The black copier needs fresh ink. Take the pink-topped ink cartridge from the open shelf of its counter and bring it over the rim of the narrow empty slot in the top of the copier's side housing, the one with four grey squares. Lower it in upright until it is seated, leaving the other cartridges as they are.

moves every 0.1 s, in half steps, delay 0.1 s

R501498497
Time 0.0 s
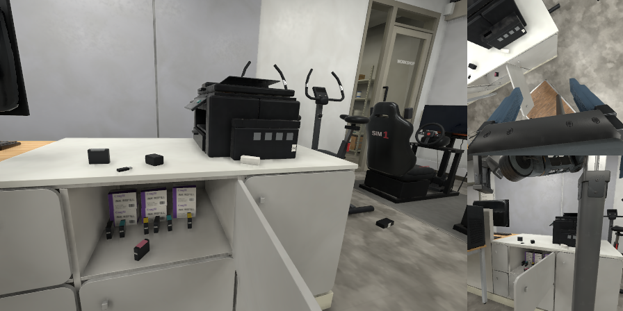C514 R593448347494592539600507499094e541398394

R502504506497502499500e484496503
R502514520493506498476e461496508
R503530543486514496500e427496515
R506546565483520493500e407520524
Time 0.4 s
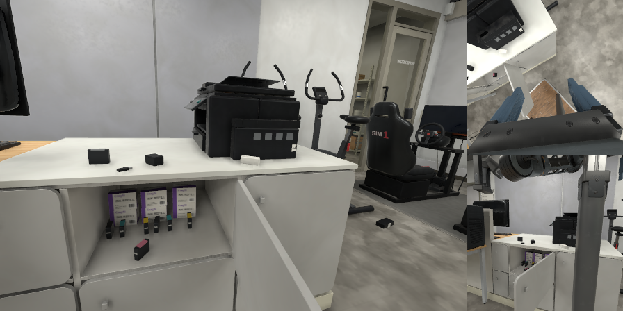C514 R594452352497594534600505494079e533397396

R503558581485524492500e399558532
R501564588489528491500e400580530
R497564589494526487500
R491566589498524486500
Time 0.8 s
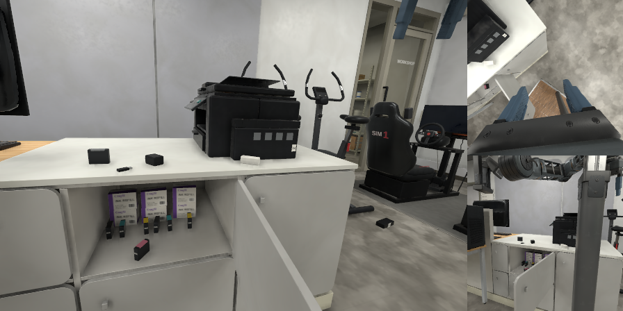C514 R595465370509596525597497475070e512411402

R486568588503524484500
R482568588509522482500e395570494
R477566585512516479500
R470566585515512476500
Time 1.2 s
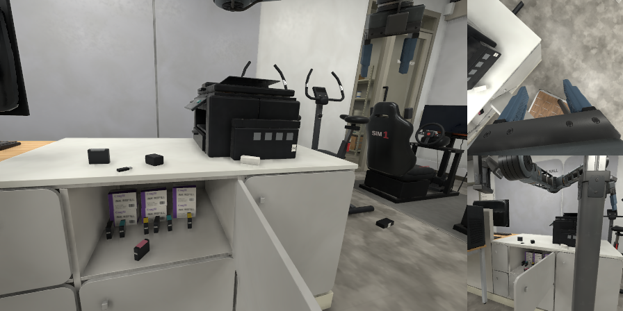C514 R592478386523594525592488462070e496423402

R463568581517508476500
R457568575519504475500
R446568568521496474500
R437568558521486474500
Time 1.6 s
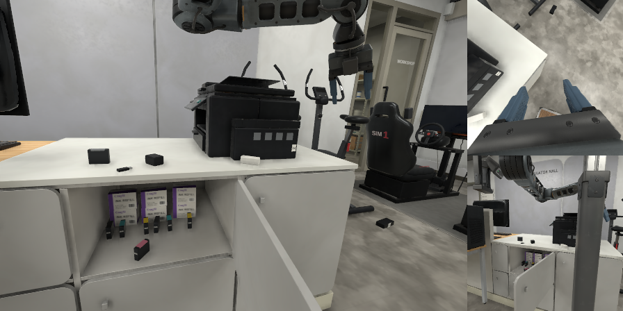C514 R583495405542583537586476456070e468445391

R428564544520478477500
R421560529517472482500
R418552514513466488500
R418548501508462493500
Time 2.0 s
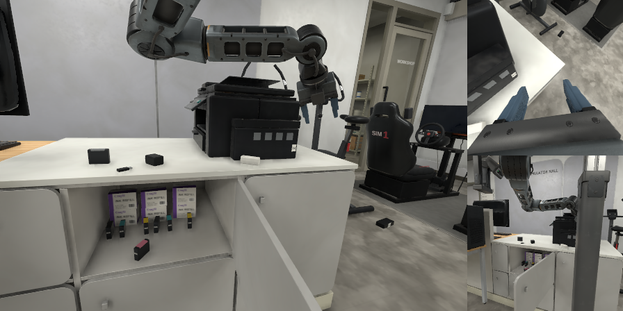C514 R567508413544571555590468470070e451464374

R420542488505462496500
R422536479500462500500
R426532471497460503500
R428532466493460504500
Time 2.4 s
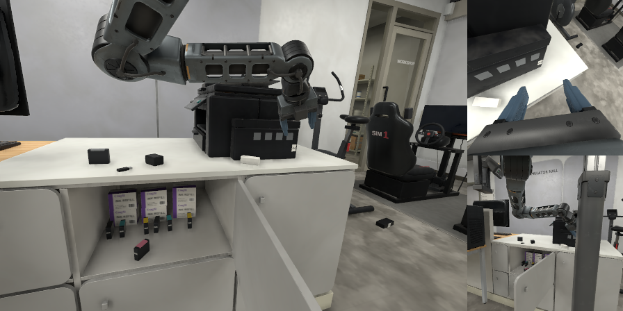C514 R550516409528570565594467496070e444476360

R431530461491462505500e491540452
R432528459489462506500e494538454
R435526456487462504500
R437526453486462502500
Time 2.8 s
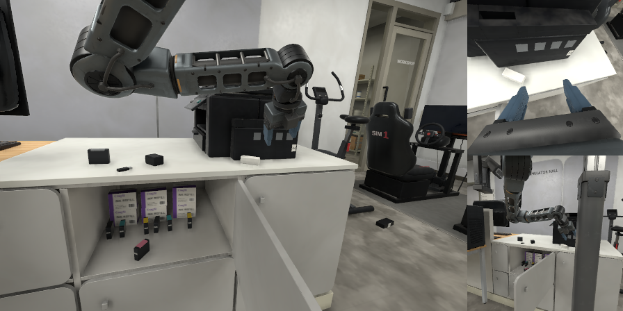C514 R537522403510575565593469521070e442482352

R438526451484462503500
R440526450484464503500
R440528450484464501500
R442530449483464499500e492524442
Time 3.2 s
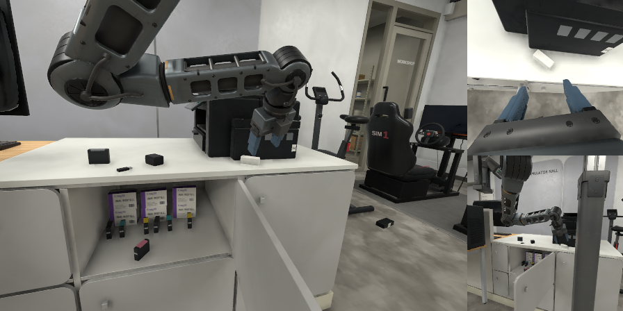C514 R524528393492582557584474548070e441488342

R442530449483464499500e491524440
R441530447485464499500e491518438
R443532447485464499500e490514436
R441534447485464499500
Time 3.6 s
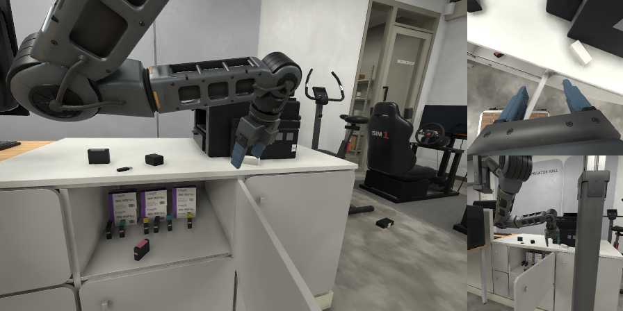C514 R511535382480588543567480571070e438492329

R439538448485462499500
R439540448487462498500
R437544449487462498500
R435548449487464500500e495502424
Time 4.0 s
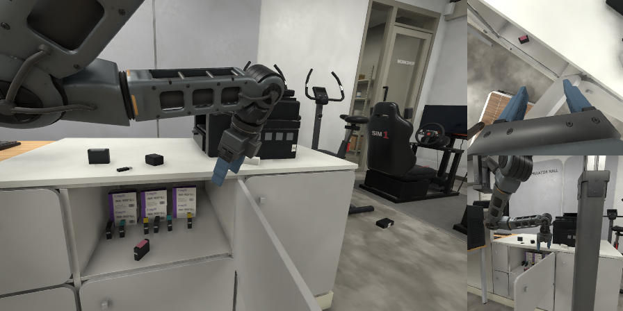C514 R496545371471592525542488590070e435493310

R431554449488462502500
R430560451489462504500
R426566452490464507500
R425570457488466510500
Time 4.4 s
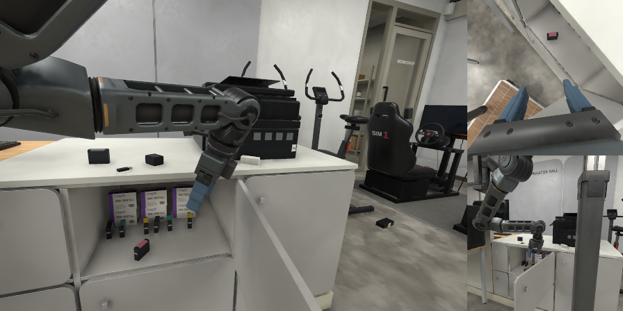C514 R483557362465593510519496598070e434493299

R425572461490468514500e511510467
R427574469490472516500e516516478
R440562477493480517500
R457544484494488514500
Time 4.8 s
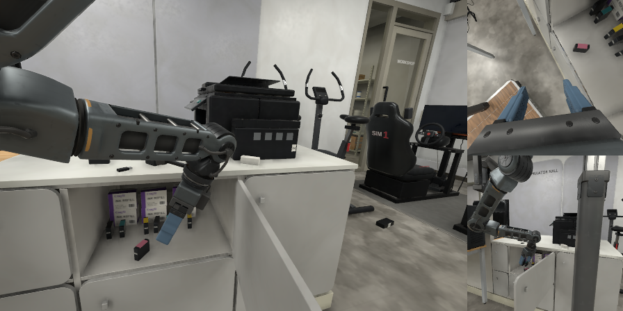C514 R466574354454589494496505600070e437495291

R476526491497494509500
hold
R500498500
R500496500500500500500
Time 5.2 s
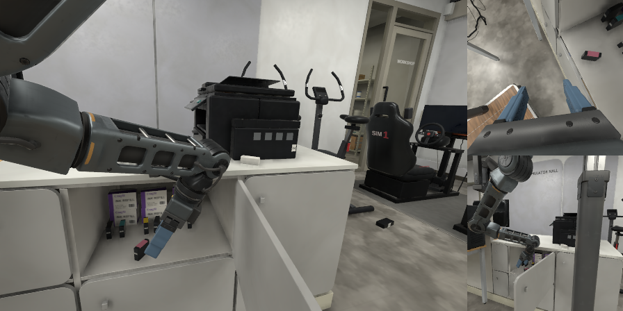C514 R462578353451587491493506600070e438496292

hold
R499506503500496500500
R496522508503494501500
R493544519508490504500
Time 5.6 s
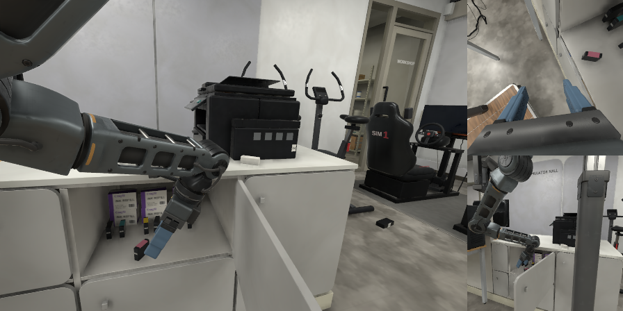C514 R462579354451587490491506599070e438496292

R489566531512486505500
R483576545513490508500
R480576557515496514500e542542539
R480564567514506519500e541536548
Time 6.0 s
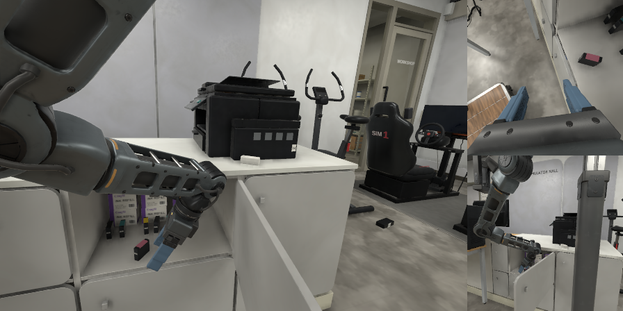C514 R458596363446584494483496599070e446505299

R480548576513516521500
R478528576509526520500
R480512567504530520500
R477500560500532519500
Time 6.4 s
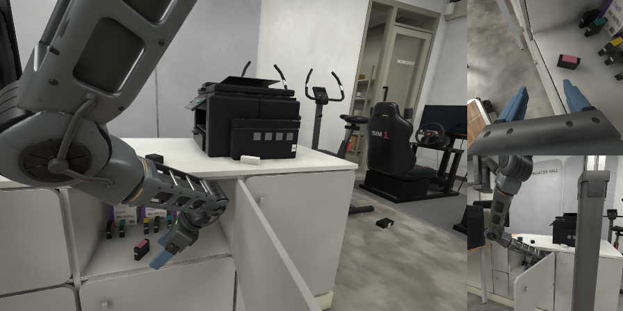C514 R454604378435575509500489599070e451509311

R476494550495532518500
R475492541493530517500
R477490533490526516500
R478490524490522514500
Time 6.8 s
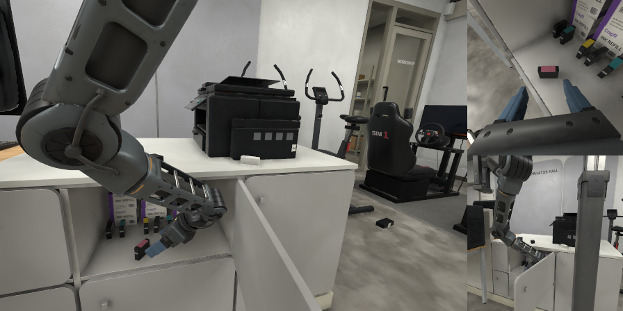C514 R449604387429567520523495597070e449506319

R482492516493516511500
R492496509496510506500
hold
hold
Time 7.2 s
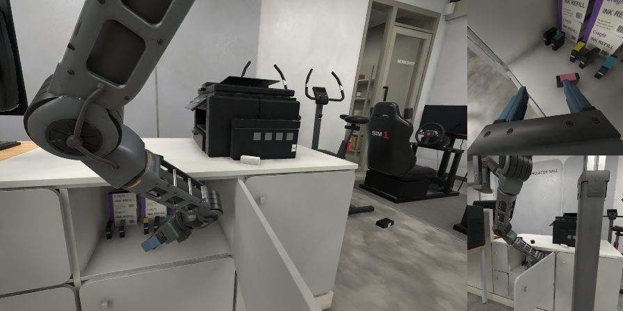C514 R447603390427564523531500595070e448505322

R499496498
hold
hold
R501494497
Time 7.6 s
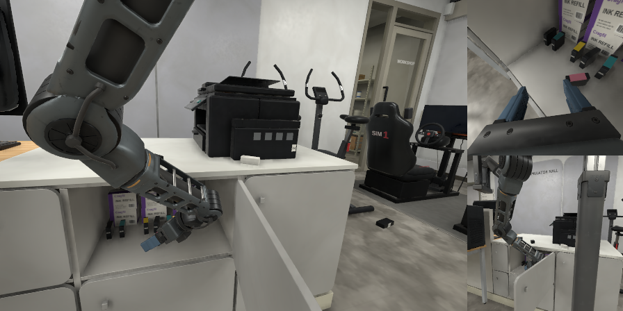C514 R447603390427565523531500595070e448504322

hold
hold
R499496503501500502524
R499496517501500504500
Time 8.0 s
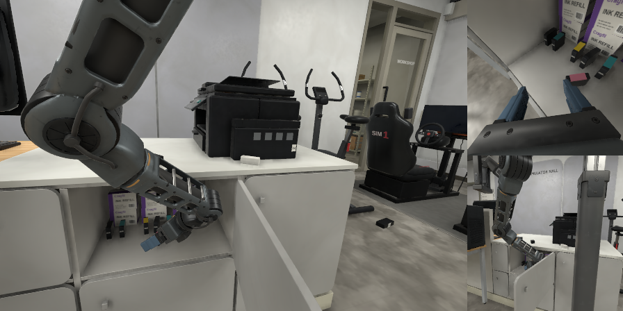C514 R446603390427564523531500595070e448504322

R500496534502502508500
R503496547504502511500
R501496554505502515500
R501498550504504513500
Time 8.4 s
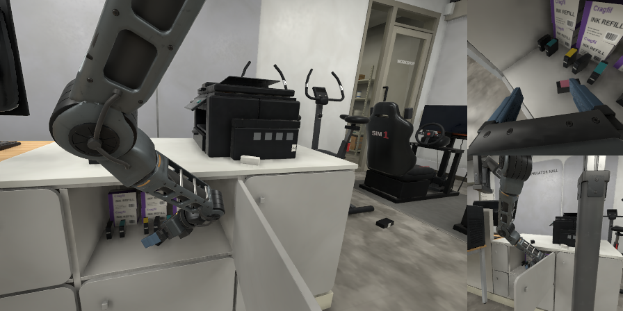C514 R446603397423559525531500595094e452506327

R499500542504504511500
R497502530502502508500
R496504520504500505500
hold
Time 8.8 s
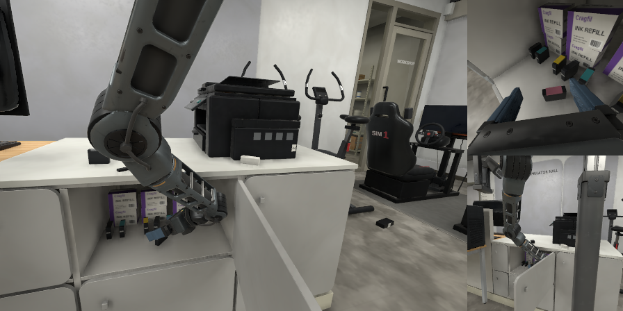C514 R446604405420553528533501594094e458508334

R501498502
hold
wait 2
R496508501
R492518502498502501500
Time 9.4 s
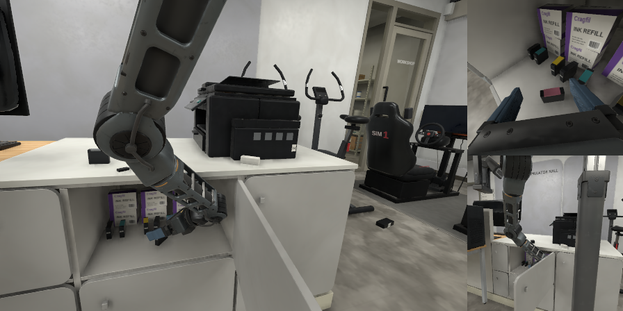C514 R446604406419552528533500594094e460509336

R492518502
R494512502
R496506501
hold
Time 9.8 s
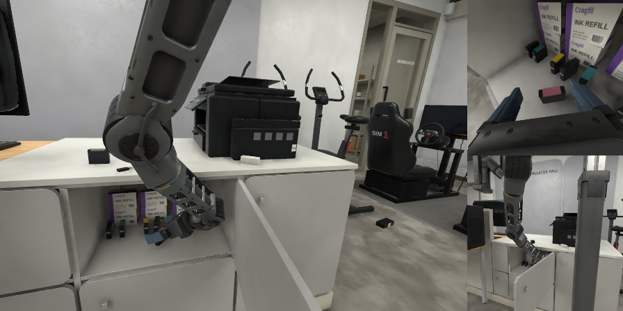C514 R444608407419552528534501594094e463510337

hold
R502496499502500499497
hold
R500498500500500500497
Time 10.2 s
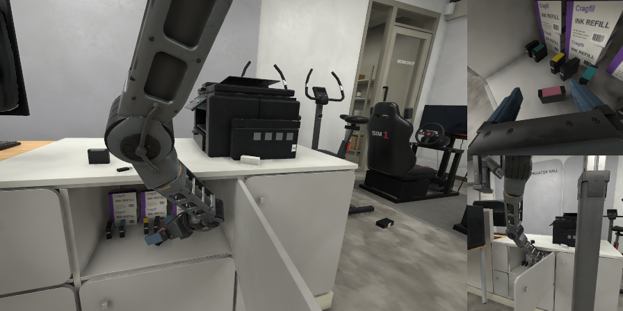C514 R444609407420552529534500594094e463510337

hold
R502496499500500500497
R502496499
R500496500500500500497
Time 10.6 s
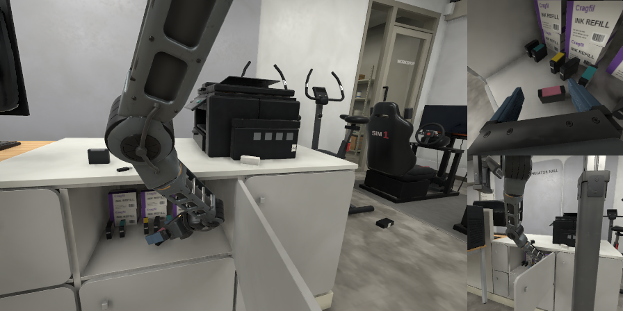C514 R444609407420552529534500594088e463510337

hold
R500496500500500500497
hold
R502496499500500500497
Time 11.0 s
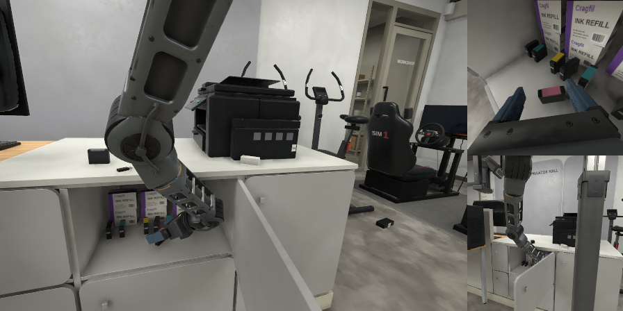C514 R444609407420552528534500594082e463510337

hold
R499498498500500500497
hold
R500496500500500500497
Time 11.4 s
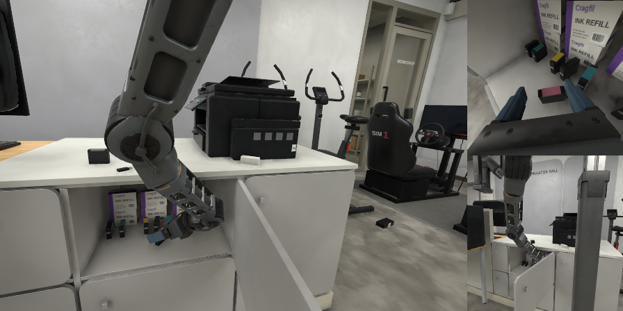C514 R444609407420552528534500594076e463510337

R502496499
R502496499501500502497
hold
R500496500500500500497
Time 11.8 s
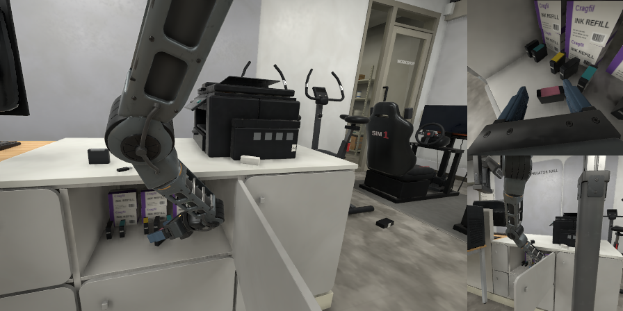C514 R444609407419552529534501594070e463510337

hold
R500496500500500500497
hold
R502498499500500500497
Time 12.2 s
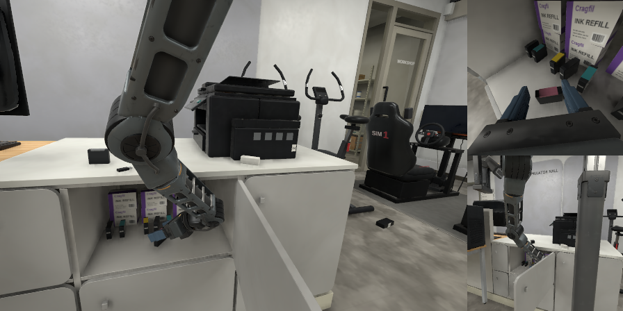C514 R444609407420552528534501594064e463510337

hold
R500496500500500500497
R499496498
R499496498500500500497
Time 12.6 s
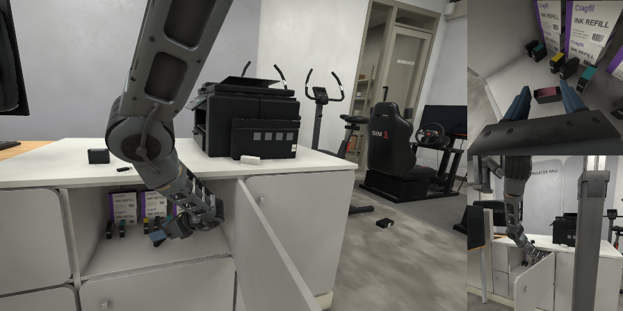C514 R444609407420552528534501594058e463510337

hold
R500496500500500500497
hold
R500498500500500500497
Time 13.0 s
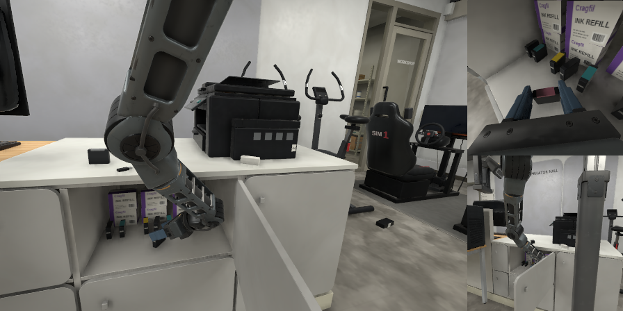C514 R444609407420552528534501594052e463510337

hold
R501496497500500500497
R504490492500500500497
R505484488500500500497
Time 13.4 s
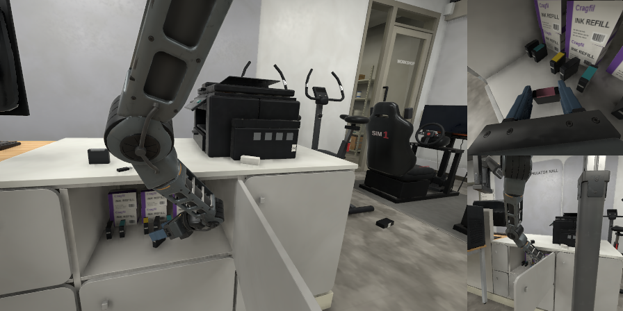C514 R444608406420553528534501594051e462510336

R504480486501500502497
R505482488501500502497
R503488491500500500497
R503494497500500500497
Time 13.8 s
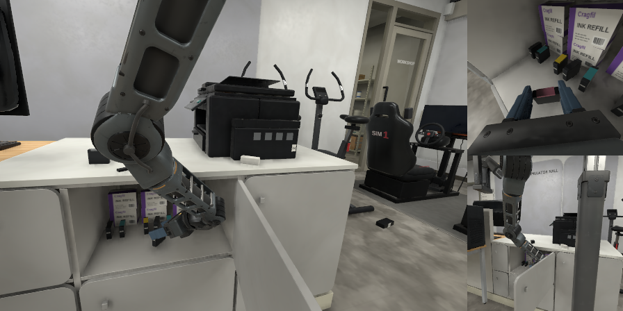C514 R445605404420552529534501594051e459509334

R502496499500500500497
R502496499500500500497
R499496498500500500497
R499496496500500500497
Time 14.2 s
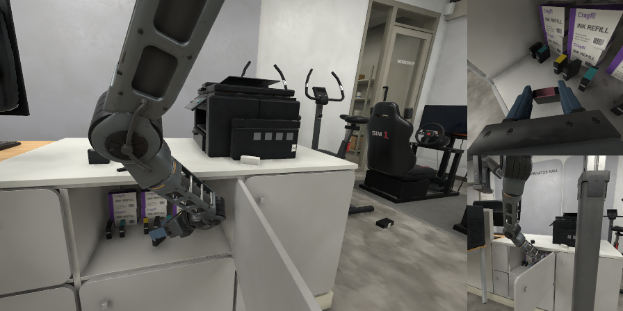C514 R445605404420552528534501594051e459509334

R498494482502496499497
R497490459503488497497
R497490432503478495497
R499490410502470493497
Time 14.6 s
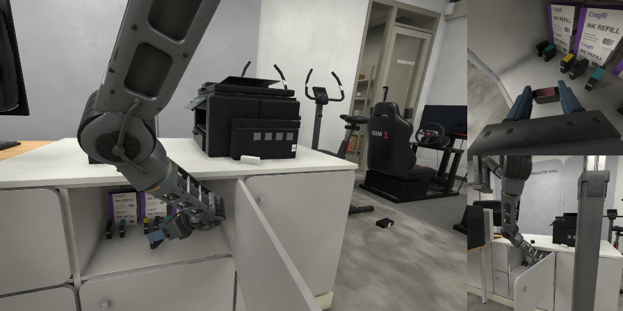C514 R444604396419554522525498597051e456509328

R505492404500466494497
R507494405498464492497
R512496406495462491497
R516492411493464490497
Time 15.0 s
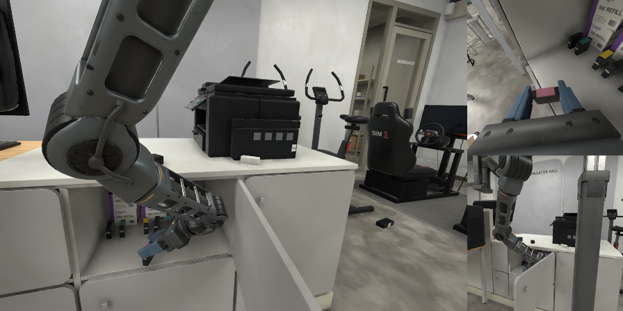C514 R445603378419558504504498600051e455510319

R524488410489466485497
R530484411488468481497
R536474415488474476497
R539468425488482475500
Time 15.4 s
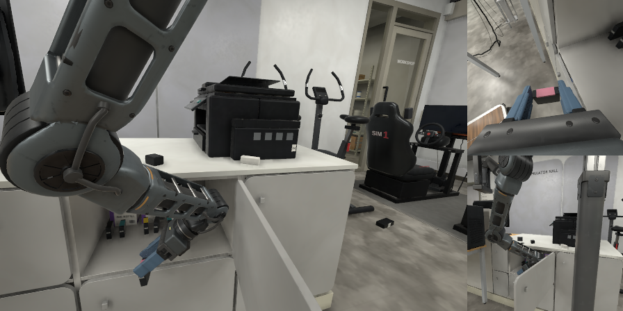C514 R451600358430568479479508597051e453511304

R532468443489490478500
R523474465493494483500
R513484483495498491500
R504492492
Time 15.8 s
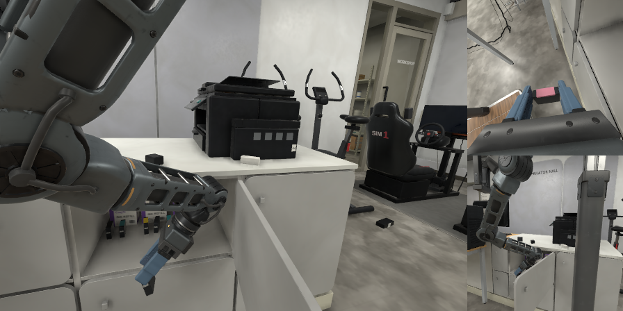C514 R456595349440575471476517596051e450508297

hold
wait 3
R501498502
hold
R503498501
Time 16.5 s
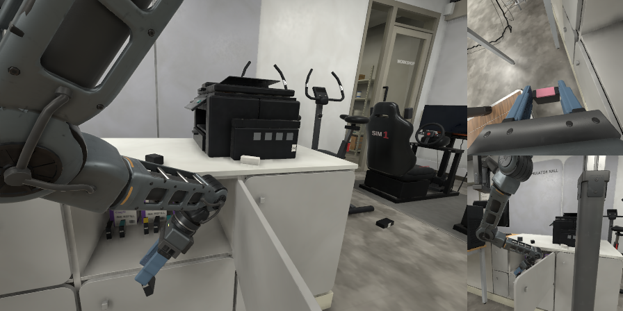C514 R456595349440575471476517595051e450508297

hold
hold
R500496500
R500494500
R500484500e499488498
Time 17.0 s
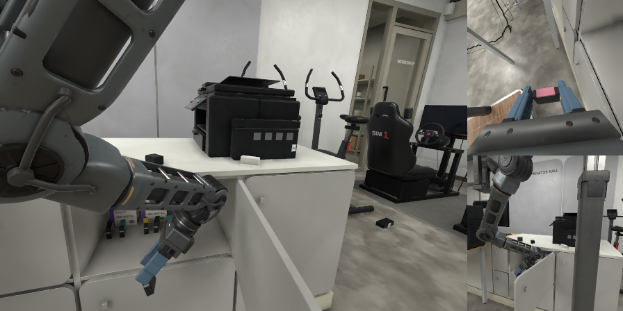C514 R456595349440575471476517595051e450508297

R502470499e501474497
R502458499e499460498
R502450499e497456499
R500446500e495454497
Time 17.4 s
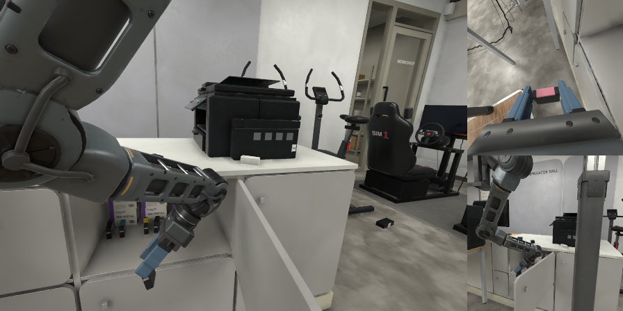C514 R456589349440575471476517595051e450503297

R500450500e497456499
R502452499e499456498
R502454499e499458498
R502456499e500458500
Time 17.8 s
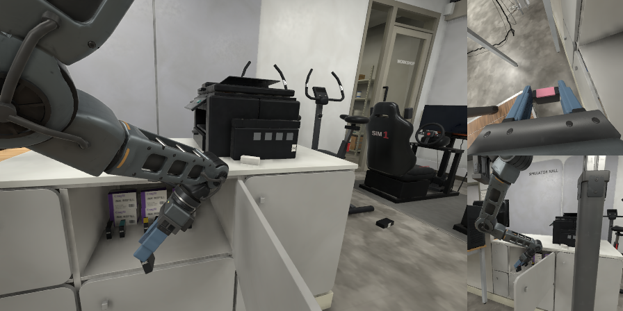C514 R456578349440575471476517596051e449492297

R499458498e500458500
R501458497e500458500
R502456499e499458498
R502454499e500458500
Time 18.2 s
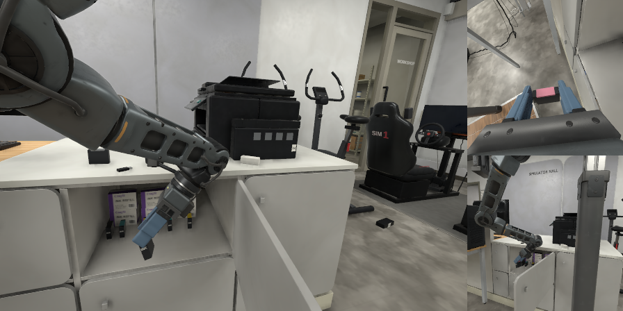C514 R456569349440575471476517595051e449483297

R500456500e500458500
R500456500e500458500
R502460499e502460499
R502470499e505464503
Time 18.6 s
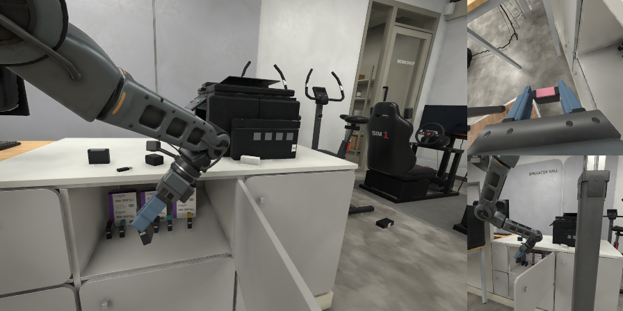C514 R456560349440575471476517595051e449474297

hold
hold
hold
hold
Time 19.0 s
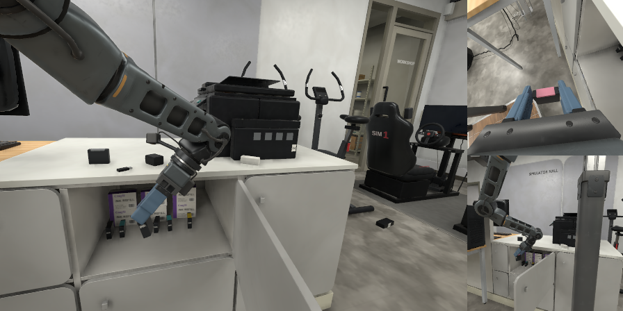C514 R456558349440575471476517595051e450472297

hold
R505484509502502493500
R510470518502504487500
R519448532505512482500
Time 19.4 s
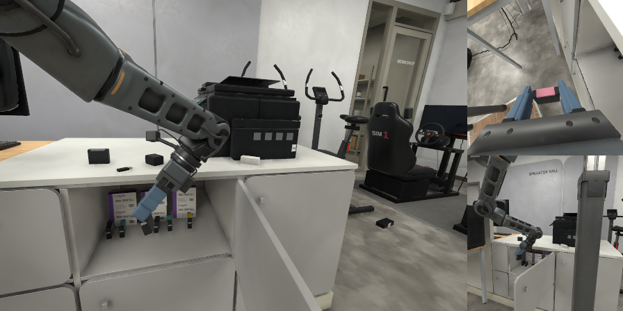C514 R456556351442577473477517596051e449471297

R525432546507520481497
R528422554510526484500
R530420555512530490500
R534426552513532496500e475476514
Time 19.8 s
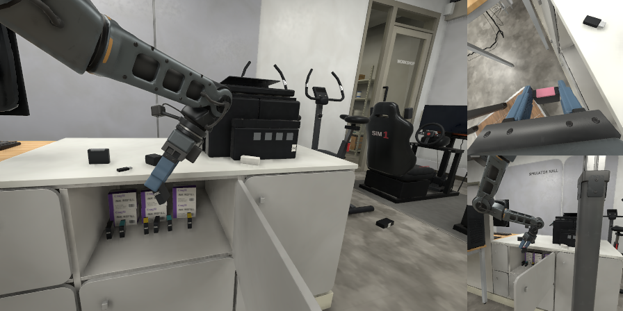C514 R461542360449585485494514599051e443466297

R535432552515534500500
R537436551515534501500
R539440550514534504500
R541446550514534506500
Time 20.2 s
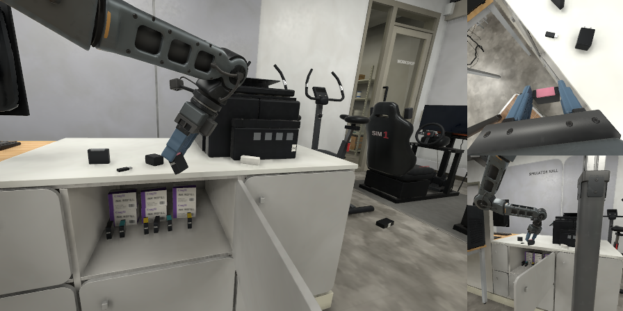C514 R470527372448585509522503597051e437460304

R544450551514534506500
R547452550513534508500e496490545
R550454551513532508500
R550458551514532510500
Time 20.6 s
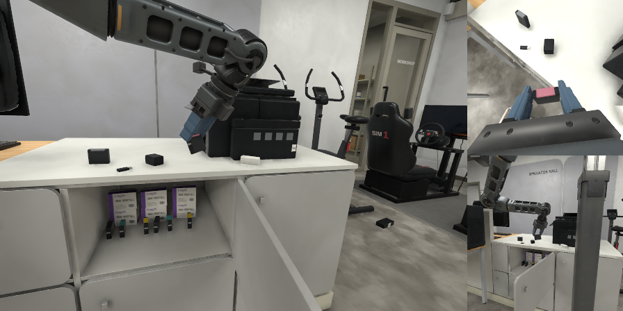C514 R480517383449580530545495589051e436457314

R550460551514532512500
R551462549514532512500
R552462551514532512500
R551462549513532515500
